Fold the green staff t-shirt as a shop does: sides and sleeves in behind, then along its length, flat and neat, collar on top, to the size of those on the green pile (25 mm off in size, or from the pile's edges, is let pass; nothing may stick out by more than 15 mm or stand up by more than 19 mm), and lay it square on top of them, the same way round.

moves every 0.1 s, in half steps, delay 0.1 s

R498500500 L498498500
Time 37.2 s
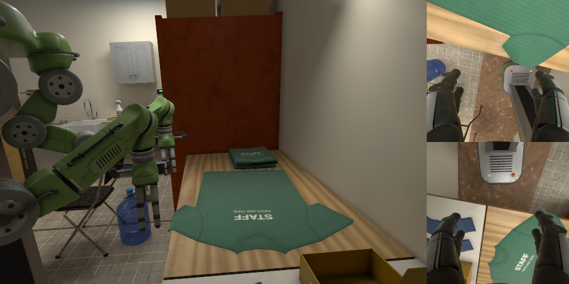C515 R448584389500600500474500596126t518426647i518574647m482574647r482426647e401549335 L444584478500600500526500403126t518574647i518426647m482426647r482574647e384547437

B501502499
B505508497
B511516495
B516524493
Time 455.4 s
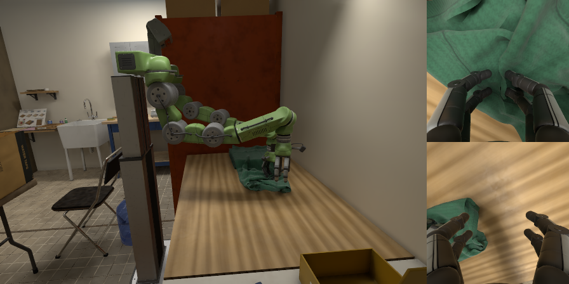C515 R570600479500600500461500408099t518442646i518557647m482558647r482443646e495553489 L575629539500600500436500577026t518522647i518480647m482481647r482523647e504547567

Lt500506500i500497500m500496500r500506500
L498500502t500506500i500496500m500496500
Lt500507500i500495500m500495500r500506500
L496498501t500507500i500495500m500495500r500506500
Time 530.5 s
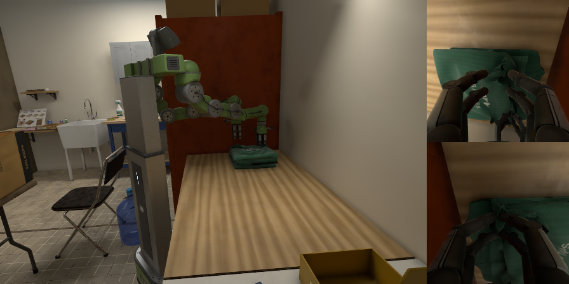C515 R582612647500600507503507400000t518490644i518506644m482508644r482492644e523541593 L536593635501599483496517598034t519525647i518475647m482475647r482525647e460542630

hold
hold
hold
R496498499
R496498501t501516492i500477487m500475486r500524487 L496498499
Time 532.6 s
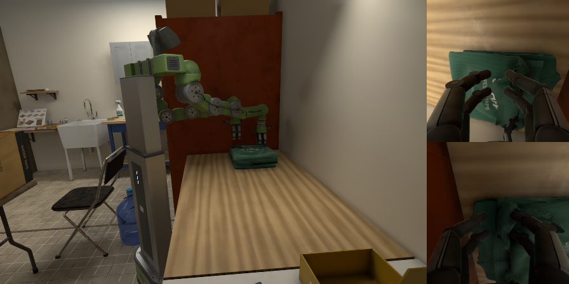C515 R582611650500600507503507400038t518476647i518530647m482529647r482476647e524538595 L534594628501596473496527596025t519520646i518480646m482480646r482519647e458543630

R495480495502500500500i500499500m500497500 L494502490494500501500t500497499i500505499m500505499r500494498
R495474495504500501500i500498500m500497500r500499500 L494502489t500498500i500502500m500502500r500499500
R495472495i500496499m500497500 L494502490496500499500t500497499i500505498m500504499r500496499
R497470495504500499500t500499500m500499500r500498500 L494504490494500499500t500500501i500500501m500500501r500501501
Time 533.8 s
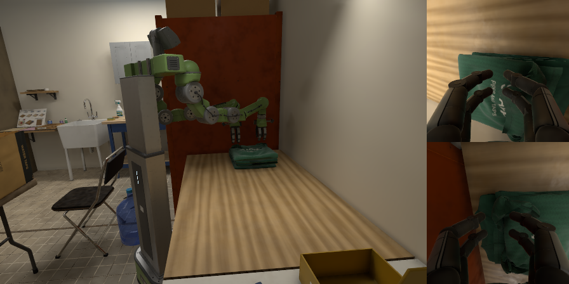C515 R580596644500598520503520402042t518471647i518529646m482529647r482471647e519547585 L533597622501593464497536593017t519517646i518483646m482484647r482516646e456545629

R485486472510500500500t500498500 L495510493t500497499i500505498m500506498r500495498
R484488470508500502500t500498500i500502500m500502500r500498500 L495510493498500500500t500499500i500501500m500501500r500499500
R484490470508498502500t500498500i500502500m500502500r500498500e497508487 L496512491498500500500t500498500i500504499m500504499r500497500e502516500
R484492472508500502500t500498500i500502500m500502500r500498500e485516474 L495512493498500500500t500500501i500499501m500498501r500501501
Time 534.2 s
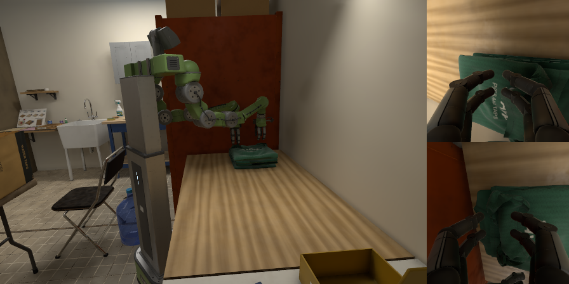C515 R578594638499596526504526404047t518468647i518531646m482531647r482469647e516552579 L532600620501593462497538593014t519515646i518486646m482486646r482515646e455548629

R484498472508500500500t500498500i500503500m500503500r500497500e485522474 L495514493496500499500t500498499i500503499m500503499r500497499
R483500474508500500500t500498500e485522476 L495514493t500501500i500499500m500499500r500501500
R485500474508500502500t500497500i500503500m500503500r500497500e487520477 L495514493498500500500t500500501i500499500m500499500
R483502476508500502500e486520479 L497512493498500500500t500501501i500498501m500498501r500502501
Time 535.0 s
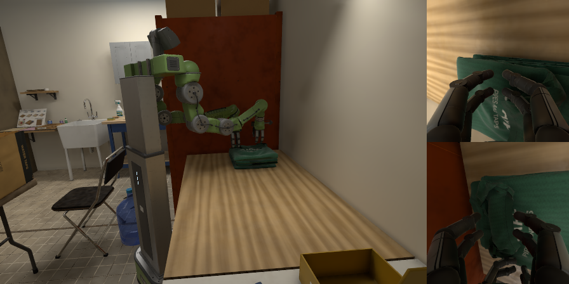C515 R571595628498593538503538408057t518463647i518536646m482536646r482464647e508561568 L532605617501591459497541591013t519515647i518485647m482485647r482515647e455551629

R484508480506500499500m500502500e485522483 L497508497498500498500e502502500
R485506484i500502500m500502500r500498500e494510490 L497506497m500501500e502506502
R486508487504500501500t500499500i500501500 L497506497498500500500
R490506492
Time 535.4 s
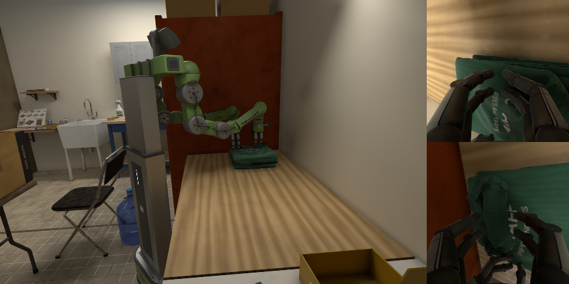C515 R569597624499591541503541409060t518462647i518538646m482538646r482462647e505565564 L532607617501591458497542591013t519514647i518485647m482486647r482515647e455552629

R493504494502500500500 L498502500
R495502497
R497500497
hold
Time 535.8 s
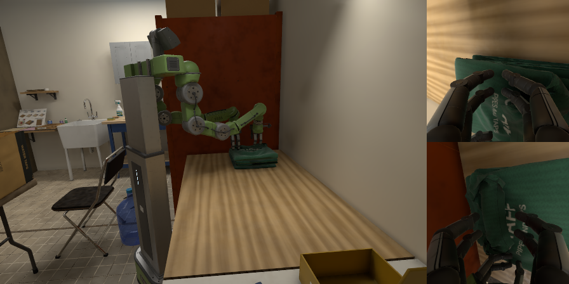C515 R568598623498591542503542409061t518461647i518538646m482538646r482462647e504566563 L532608617501591458497542591013t519514647i518485647m482486647r482515647e455552629

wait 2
L497498497
R500500500 L497498495
R506502501 L498500489
R510502502t500499500i500501500m500501500r500499500 L497500485
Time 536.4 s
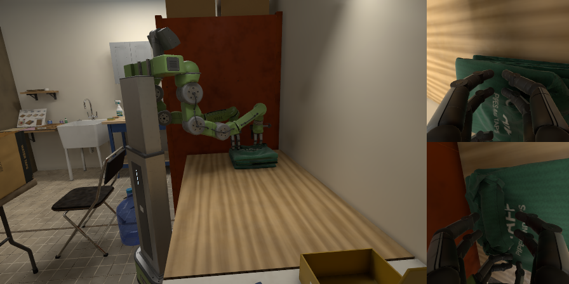C515 R569598623498591542503542409061t518461647i518538646m482538646r482462647e504565564 L532608615502591458497542591013t519514647i518485647m482486647r482515647e455552628

R512502501 L498500483
R516504501 L498500483
R520506502 L498500483
R522506503i500501500m500501500r500499500 L497500487
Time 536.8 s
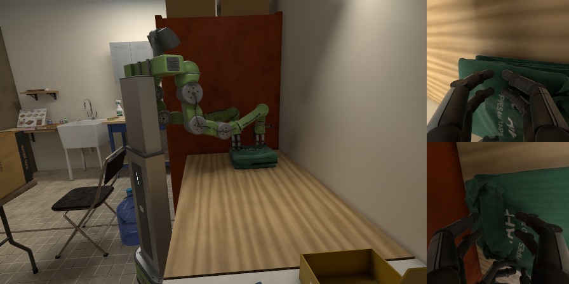C515 R573600624498591542503542409062t518461647i518539646m482539646r482461647e507564564 L532608612501591458497542591013t519514647i518485647m482486647r482515647e454553627

R523508505 L498502489
R523508507t500499500r500499500 L497504493
R521508507i500501500m500501500 L499508496
R519508506r500499500 L497512497
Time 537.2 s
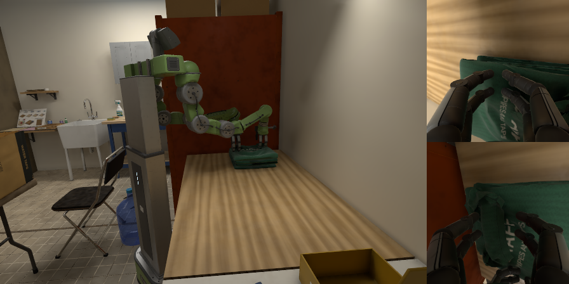C515 R578602625498591542503542409063t518460647i518540646m482540646r482460647e511563566 L532609610501591458497542591013t519514647i518485647m482486647r482515647e454553626

R515506507m500501500 L497514497
R511506506 L497514497
R507508508 L496510499
R504508509 L496506499
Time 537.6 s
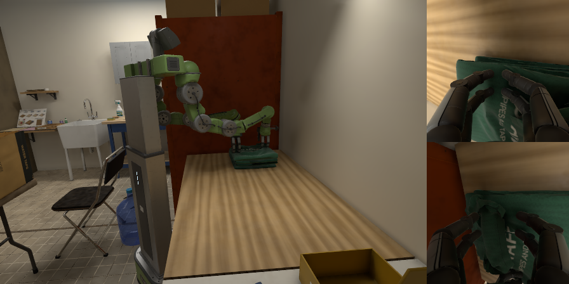C515 R581604626498591542503542409064t518460647i518540646m482540646r482460647e514562567 L532612610502591458497542591012t519514647i518485647m482486647r482514647e454555626

R501506513
R499508516
R498506518
R498506520
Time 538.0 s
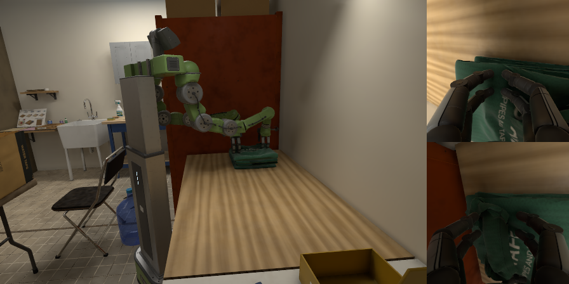C515 R582606630498591542503542409064t518460647i518540646m482540646r482460647e515561569 L532612610502591458497542591012t519514647i518485647m482486647r482514646e454555626

R496502520
R496498520
R496498518
R496498518
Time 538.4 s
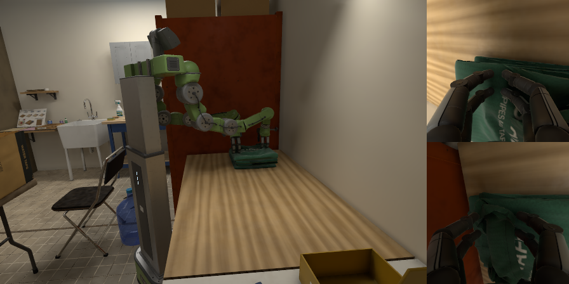C515 R582606634498591542503542409064t518460647i518540646m482540646r482460647e515560571 L532612610502591458497542591012t519514647i518485647m482486647r482514646e454555626

R494498517
R494498519
R494498519
R494496517 Lr500501501
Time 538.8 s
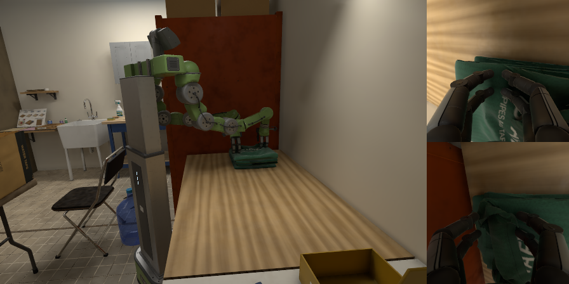C515 R581606638498591542503542409064t518460647i518540646m482540646r482460647e516560573 L532612610502591458497542591012t519514647i518485647m482486647r482514646e454555626

R493496515 Lt499501500
R493498515
R493498513
R494498511
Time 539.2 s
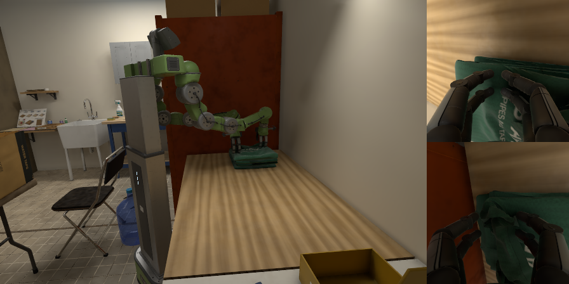C515 R580606641498591542503542409064t518460647i518540646m482540646r482460647e516559574 L532612610502591458497542591012t518514646i518485647m482486647r482514647e454555626

R496498507
R496498507 Lt501502501
hold
hold
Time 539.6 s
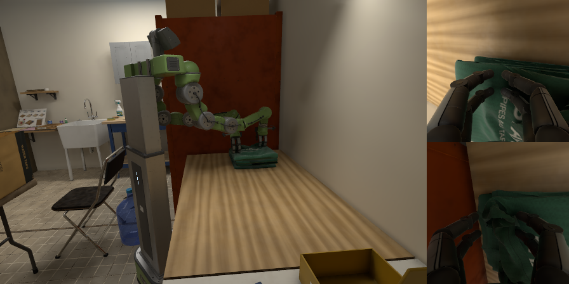C515 R580606642498591542503542409064t518460647i518540646m482540646r482460647e516559575 L532612610502591458497542591013t518514647i518485647m482486647r482514647e454555626

R496496501
hold
Lt500501500
Lr500502501
hold
R497498497
R497496493 Lr500502500
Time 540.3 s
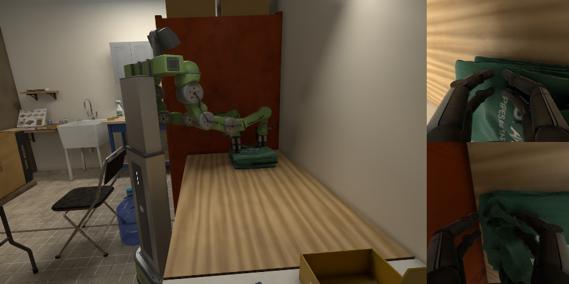C515 R580606642498591542503542409064t518460647i518540646m482540646r482460647e516559575 L532612610502591458497542591013t519514646i518486647m482486647r482514647e454555626

R498496489e504510499 Le504498501
R501496486e505510497
R503498486e505504497
R505496487e507496497 Lt500501501
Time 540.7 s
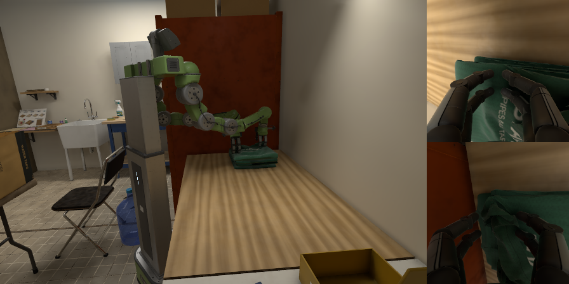C515 R580606640499591542503542409064t518460647i518540646m482540646r482460647e516561574 L532612610502591458497542591013t519514646i518486647m482486647r482514646e454555626

R504498489e508496500
R506498493
R509498496
R513498497
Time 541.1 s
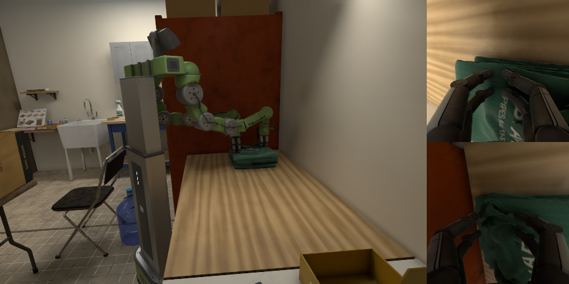C515 R582606638498591542503542409064t518460647i518540646m482540646r482460647e517560574 L532612610502591458497542591012t519514647i518486647m482486647r482514646e454555626

R511498496 Lr500502501
R507498497
hold
hold
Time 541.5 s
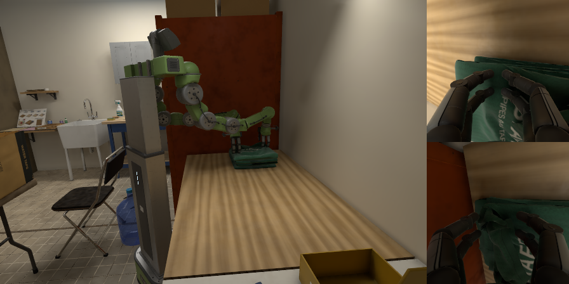C515 R585605637498591542503542409064t518460647i518540646m482540646r482460647e519559574 L532612610501591458497542591012t519514647i518486647m482486647r482514646e454555626

hold
R498500502
R500500500498502500500
R502502500498504500500 Lt499501500
R504502499498504500500
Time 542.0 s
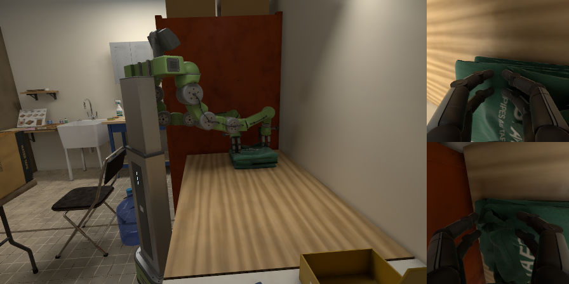C515 R585606637499591541502541409064t518460647i518540646m482540646r482460647e519559574 L532612610502591458497542591012t519514647i518486647m482486647r482514646e454555626

R506502499498506500500
R508502500496508499500 Lt500501500
R508504502496508501500
R508504502496508501500
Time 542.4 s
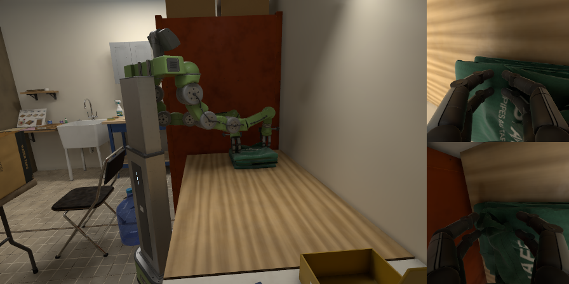C515 R587607637501592539498539408064t518460647i518540646m482540646r482460647e520558575 L532612610502591458497542591012t518514646i518486647m482486647r482514646e454555626

R506502501496508499500
R502500500496508499500
R501500506496508499500 Lt501501501
R499500512498508500500
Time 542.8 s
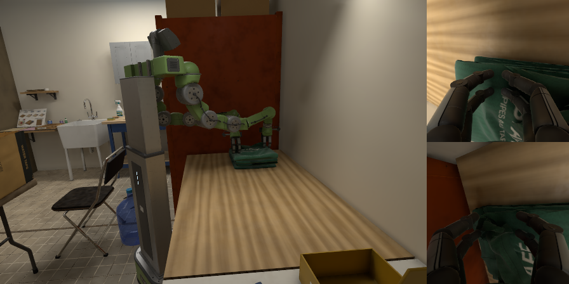C515 R589608638502593537492537407064t518460647i518540646m482540646r482460647e521557576 L532612610501591458497542591012t518514646i518486647m482486647r482514646e454555626

R501500516498508500500
R498498520498506500500 Lr500501502
R497498522498504498500
R495498522500504498500
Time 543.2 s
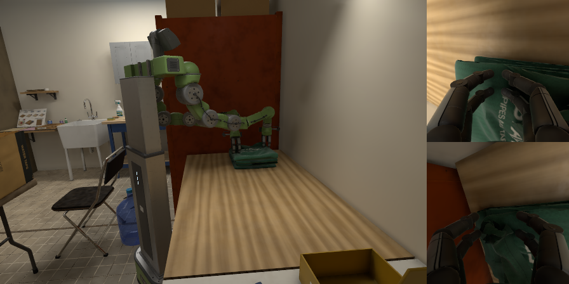C515 R589608641504594535488535407064t518460647i518540646m482540646r482460647e521556579 L532612610502591458497542591012t519514647i518486647m482486647r482514647e454555626

R493498521500502500500 Lr500502501
R493498521 Lr500502500
R494496519
R493498515
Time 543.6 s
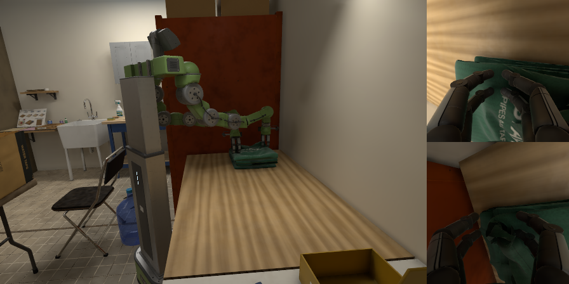C515 R589608646504594535487535407064t518460647i518540646m482540646r482460647e521554581 L532612610502591458497542591012t519514647i518486647m482486647r482513647e454555626

R494496511 Lt499501500
R494496507
Lr500503500
hold
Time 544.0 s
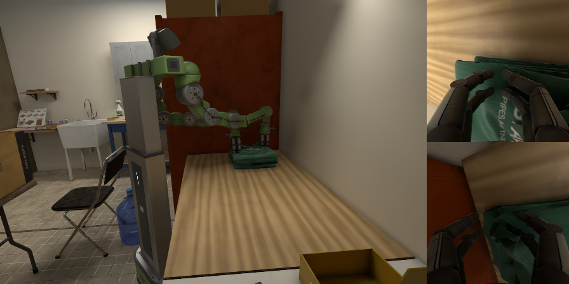C515 R588608648505594535487535407064t518460647i518540646m482541646r482460647e521553582 L532612610502591458497542591012t518514647i518486647m482486647r482514647e454555626

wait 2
R496498501
R495496505 Lt501501500
R494496507 L498500502
R494494509 Lr500502501
